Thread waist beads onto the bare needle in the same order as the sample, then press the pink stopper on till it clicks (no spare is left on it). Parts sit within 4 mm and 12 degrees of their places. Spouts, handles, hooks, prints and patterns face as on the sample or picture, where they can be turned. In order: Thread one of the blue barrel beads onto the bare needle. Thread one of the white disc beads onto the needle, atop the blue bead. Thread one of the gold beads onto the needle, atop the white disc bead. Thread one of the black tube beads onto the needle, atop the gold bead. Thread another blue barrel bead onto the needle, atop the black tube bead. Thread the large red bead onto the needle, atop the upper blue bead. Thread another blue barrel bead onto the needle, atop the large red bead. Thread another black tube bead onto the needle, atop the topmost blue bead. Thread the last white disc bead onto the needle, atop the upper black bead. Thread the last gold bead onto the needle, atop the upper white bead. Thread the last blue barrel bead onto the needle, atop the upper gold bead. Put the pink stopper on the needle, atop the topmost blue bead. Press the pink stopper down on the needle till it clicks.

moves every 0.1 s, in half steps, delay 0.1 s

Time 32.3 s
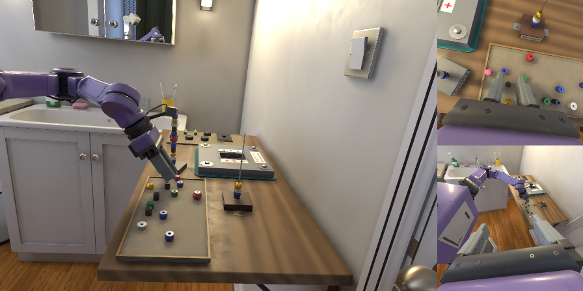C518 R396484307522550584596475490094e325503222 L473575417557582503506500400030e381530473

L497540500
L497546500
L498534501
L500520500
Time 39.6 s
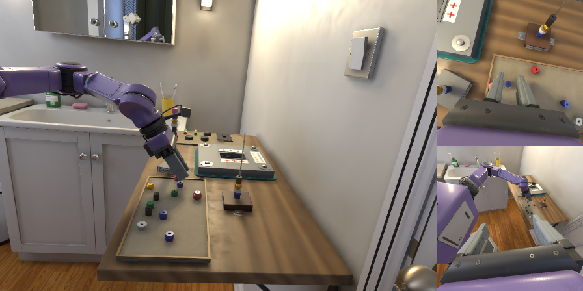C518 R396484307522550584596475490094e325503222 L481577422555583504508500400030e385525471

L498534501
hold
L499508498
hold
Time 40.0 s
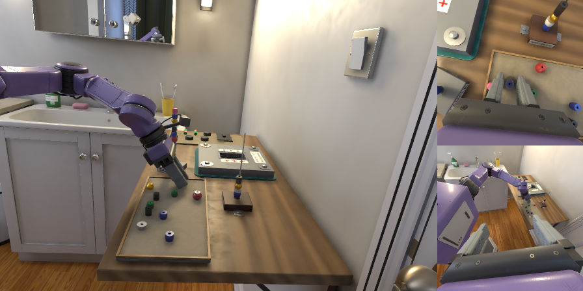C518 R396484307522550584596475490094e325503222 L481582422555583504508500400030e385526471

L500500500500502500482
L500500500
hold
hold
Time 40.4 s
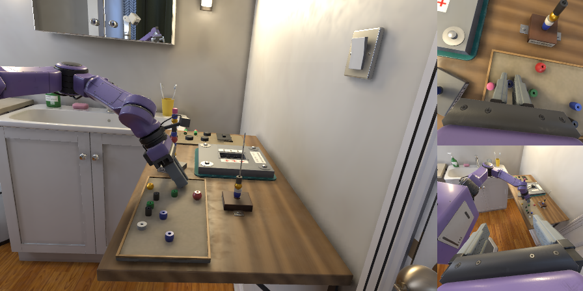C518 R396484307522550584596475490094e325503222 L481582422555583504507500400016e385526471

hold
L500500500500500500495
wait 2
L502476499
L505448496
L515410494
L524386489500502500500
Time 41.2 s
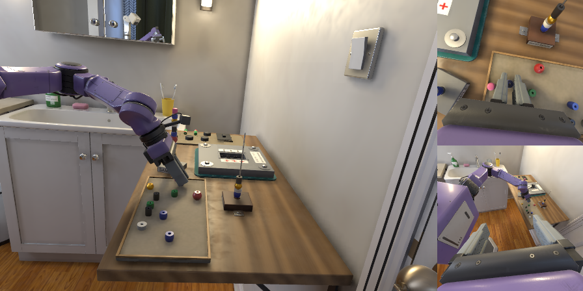C518 R396484307522550584596475490094e325503222 L481579422555583503507500400016e385525471

L541372485502504499500
L553370481502506499500
L565374474
L576380471500504500500
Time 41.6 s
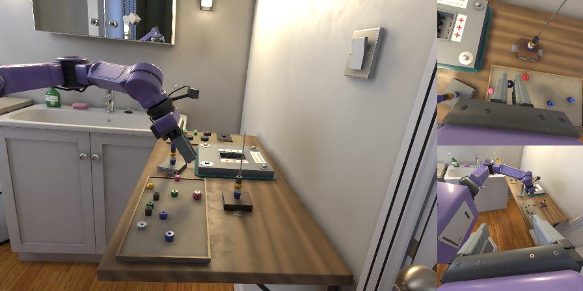C518 R396484307522550584596475490094e325503222 L488558419555583503505500400016e391516467

L587388466499504498500
L597400463499506498500
L611420458e575446402
L617440456500506497500
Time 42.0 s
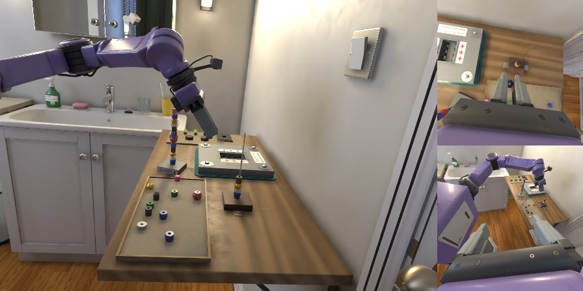C518 R396484307522550583596475490094e325503222 L502541414555583501502500400016e402504454

L600466461
L573486471
L541498485
L518500494
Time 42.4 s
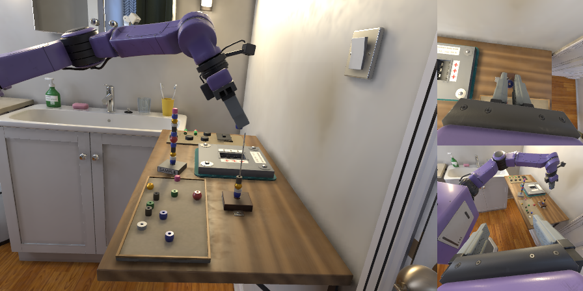C518 R397484306522550583596475489094e325503222 L516535409555583500500500400016e410501443

L506500501500500500500
hold
hold
hold
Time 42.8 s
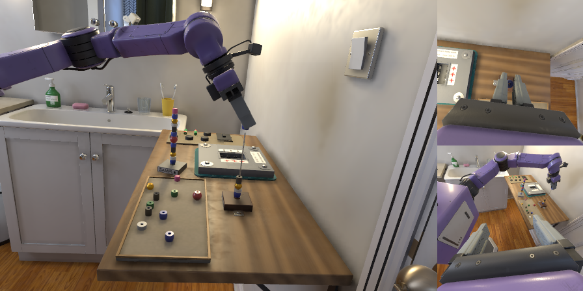C518 R396484307522550583596475490094e325503222 L519535408556583500500500400016e411501440

L500508500
L498514501
L498526501
L500536500
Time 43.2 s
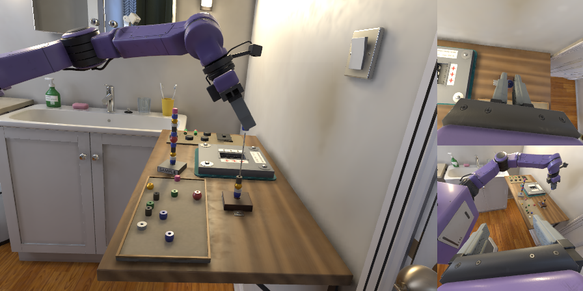C518 R396484307522550584596475490094e325503222 L519536408556583500500500400016e411502441

L500560500
L500586500
L498606501
L498612501
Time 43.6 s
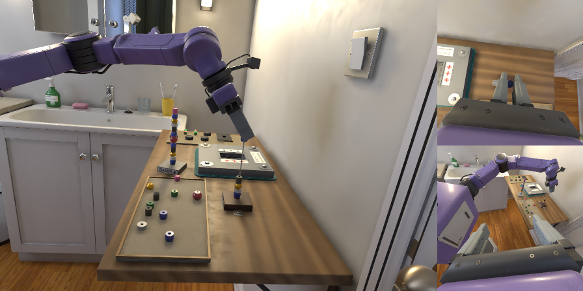C518 R396484307522550584596475490094e325503222 L519544408556583500500500400016e412505442

L497604500
L497588500
L500560500
L500534500500500500514
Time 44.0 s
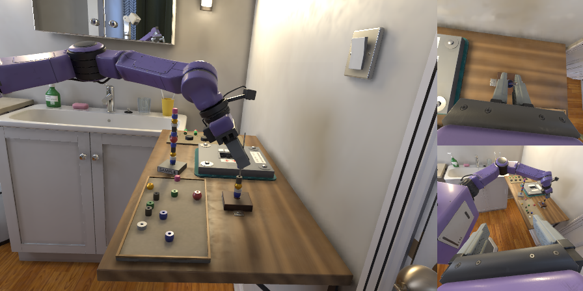C518 R396484307522550584596475490094e325503222 L518561408556583500500500400016e412510444

hold
hold
hold
hold
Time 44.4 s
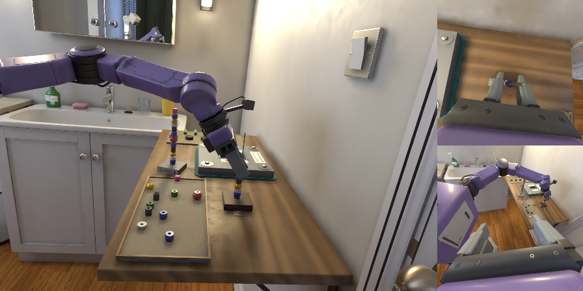C518 R396484307522550584596475490094e325503222 L519565408556583500500500400030e412512444

hold
L477500499500500500503
L452500498
L417502499
L394508499500500503500
L388528496
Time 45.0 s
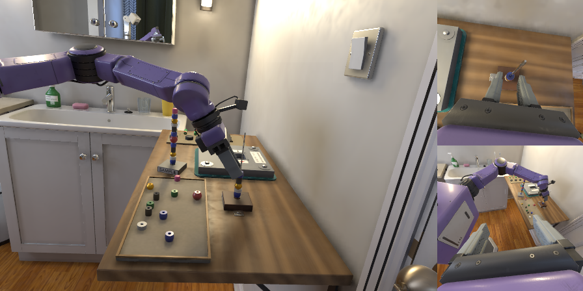C518 R396484306522550584596475490094e325503222 L513565408556583500500500400033e409511449

L395550493
L427556492500500503500
L458552494
L482534496
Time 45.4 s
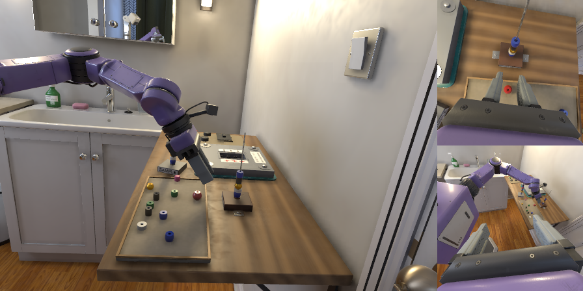C518 R396484307522550584596475490094e325503222 L496571407555583500500500400033e401514459

hold
hold
hold
L500500500
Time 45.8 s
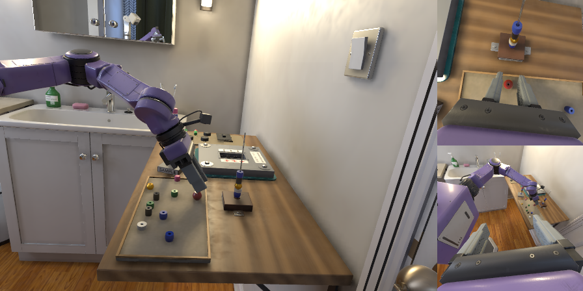C518 R396484307522550584596475490094e325503222 L494575407555584500500500400033e400515460

hold
L500510500
L499532498
L497542500
L500540500
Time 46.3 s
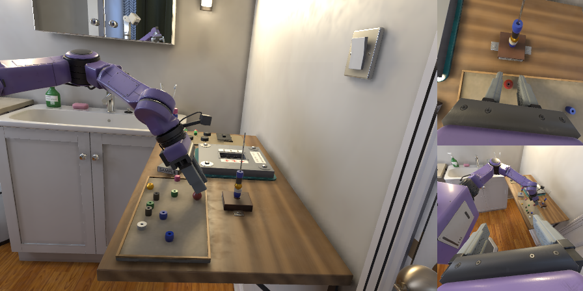C518 R396484307522550584596475490094e325503222 L494578407554584500500500400033e401516459

L500526500
hold
hold
hold
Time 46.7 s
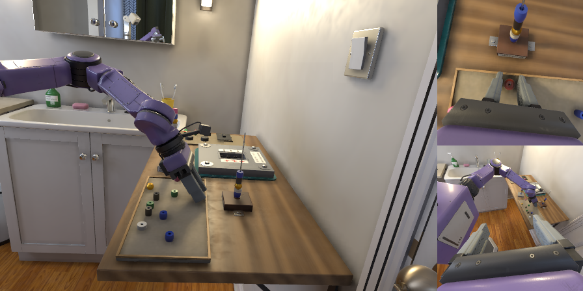C518 R396484307522550584596475490094e325503222 L494582407554584500500500400033e401517459

L500500500500500500483
hold
hold
hold
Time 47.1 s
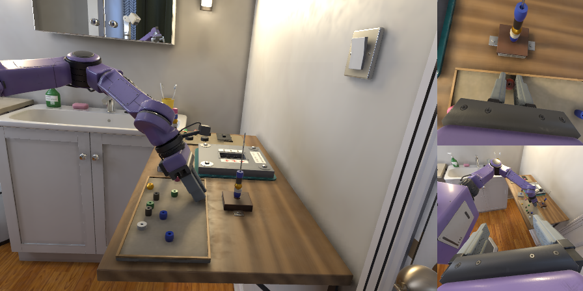C518 R396484307522550584596475490094e325503222 L494582407554584500500500400021e401517459

L498500501500500500493
L498500501500500500504
hold
L500500500
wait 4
L500478500
L502454499
L504418499
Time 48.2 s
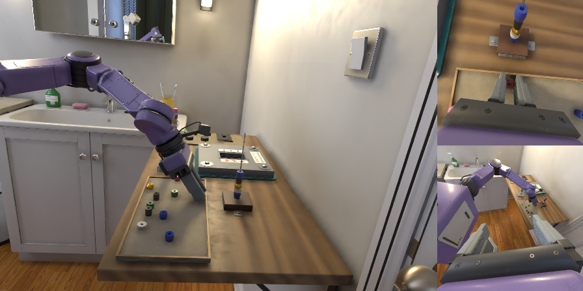C518 R396484307522550584596475490094e325503222 L494581407554584500500500400021e401517459

L507396500
L513380500
L520376500
L528376501
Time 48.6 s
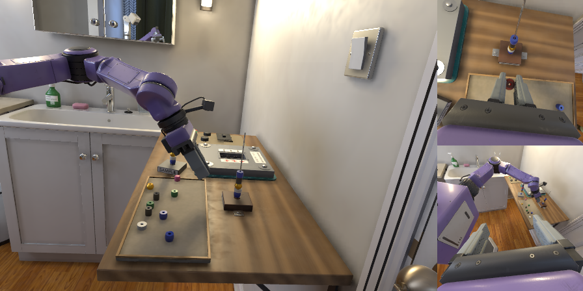C518 R396484307522550584596475490094e325503222 L495565407554584500500500400021e400513459

L538376501
L550382503
L564392502
L581412502
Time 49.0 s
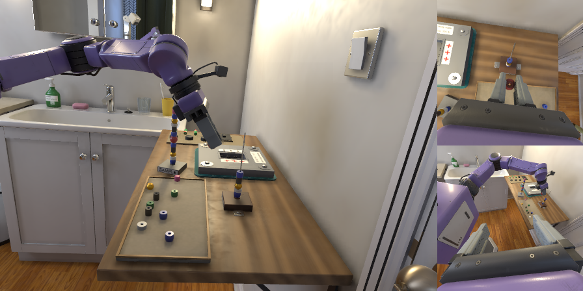C518 R396484307522550584596475490094e325503222 L502546407554584500500500400021e402506455

L594434503
L587462503
L567482503
L540496503
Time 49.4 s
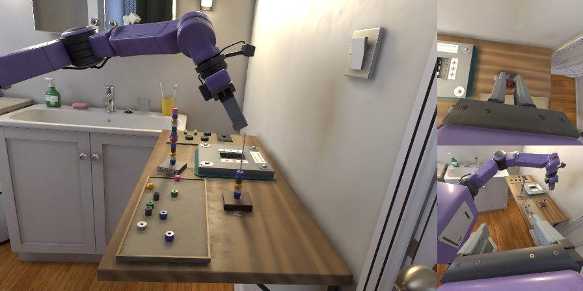C518 R396484306522550583596475489094e325503222 L515535408554584500500500400021e409501443

hold
hold
hold
hold
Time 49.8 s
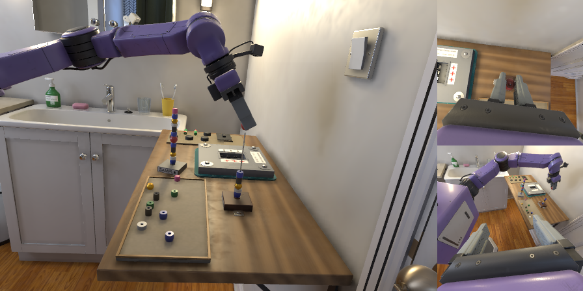C518 R396484307522550584596475490094e325503222 L519535408554584500500500400021e412501439

L500506500
L500514500
L500524500
L500534500
L497554500
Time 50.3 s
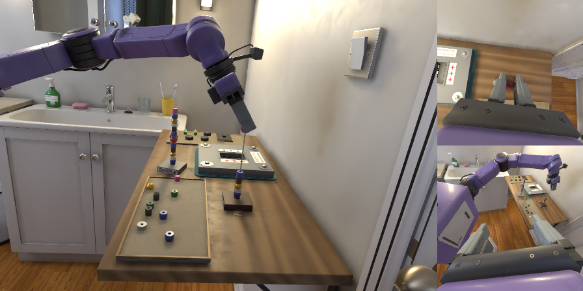C518 R396484307522550584596475490094e325503222 L519538408554584500500500400021e412502440

L498576501
L497592500
L500596500
L498590501
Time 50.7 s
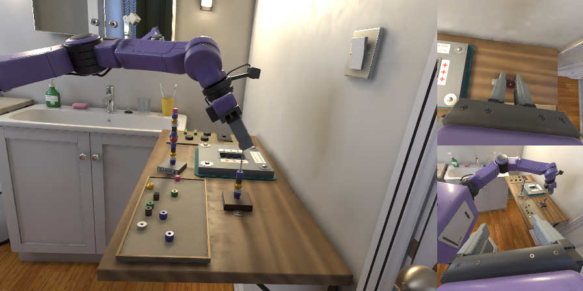C518 R396484307522550584596475490094e325503222 L519551408554584500500500400021e412507442

L497576500
L499550498
L500528500500500500512
L500512500
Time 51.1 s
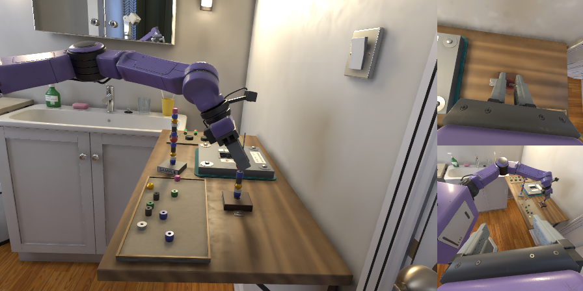C518 R396484307522550584596475490094e325503222 L519561408554584500500500400024e413510443

hold
hold
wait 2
L476500498e488506521
L449502495500502500497
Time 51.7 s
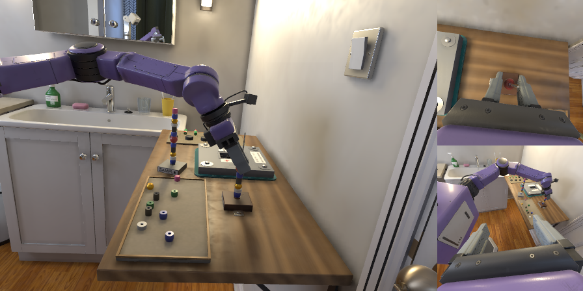C518 R396484307522550584596475490094e325503222 L519562408554584500500500400033e413510443

L418504486
L393506477500506503500
L382512458500508503500
L380520445500510503500
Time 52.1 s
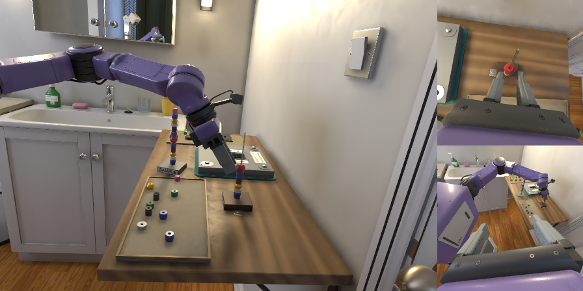C518 R396484307522550584596475490094e325503222 L508562406554584500499500400030e407511451

L388528429500510503500
L395536421501510504500
L404548414501510504500
L416554413501510504500
